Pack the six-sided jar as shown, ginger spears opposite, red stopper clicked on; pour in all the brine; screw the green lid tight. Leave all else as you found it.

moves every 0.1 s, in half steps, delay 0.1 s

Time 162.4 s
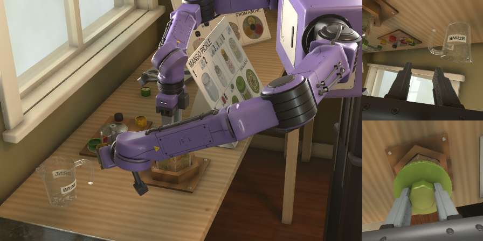C530 R490709604500600500539500592040e511645684 L452697559465553577409501458038e549637508

hold
hold
hold
hold
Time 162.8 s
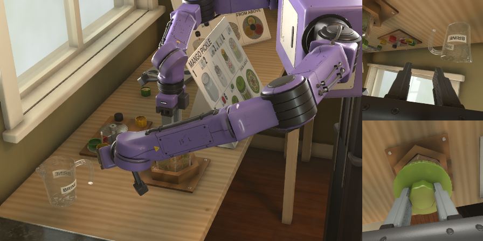C530 R490709604500600500539500592040e511645684 L452697559465553577409501458038e549637508

hold
hold
hold
hold
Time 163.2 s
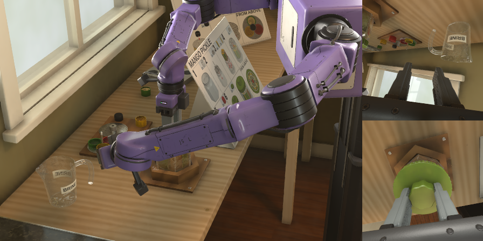C530 R490709604500600500539500592040e511645684 L452697559465553577409501458038e549637508

hold
hold
R501500502500500500500
hold
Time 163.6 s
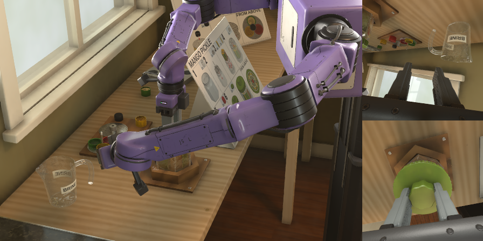C530 R490709604500600500539500592040e511645684 L452697559465553577409501458038e549637508

hold
hold
R499500503500502500518
R499500503500504500500
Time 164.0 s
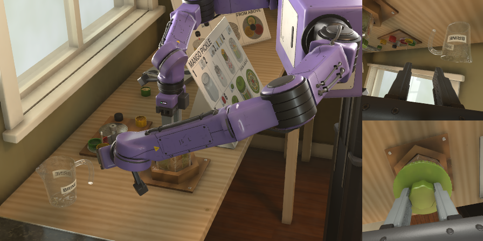C530 R490709604500600500539500592040e511645684 L452697559465553577409501458038e549637508

R499500503500506500500
hold
R500494500
R500476500
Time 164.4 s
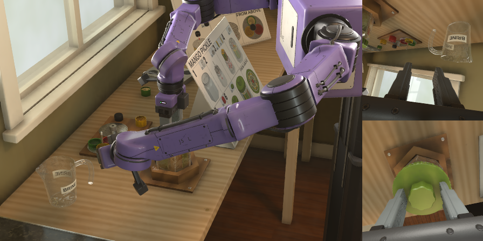C530 R490709604500600500541500591058e511645685 L452697559465553577409501458038e549637508

R499454503500496500536
R499436512500488500500
R501428531500468500500
R499430568500436500500
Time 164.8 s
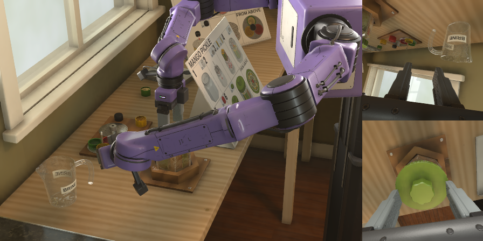C530 R489702605499600500538500592094e511640687 L452697559465553577409501458038e549637508

R496438601500410500500
R497452624500400500500
R498466623502410499500
R502478603502438499500
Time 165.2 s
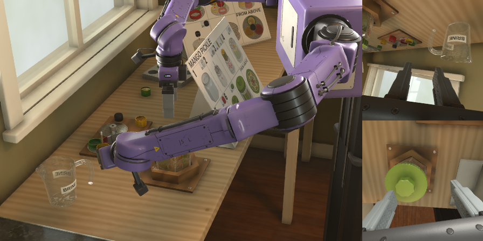C530 R489692619499600499494501600094e511632703 L452697559465553577409501458038e549637508

R502486573502464499500
R502492542
hold
hold
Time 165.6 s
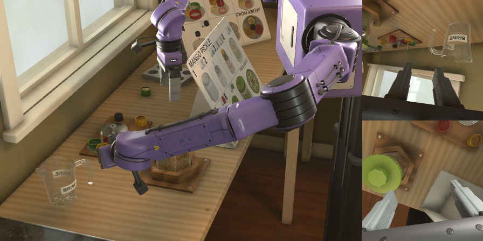C530 R489690631499600499473500596094e513630712 L452697559465553577409501458038e549637508

hold
hold
hold
hold
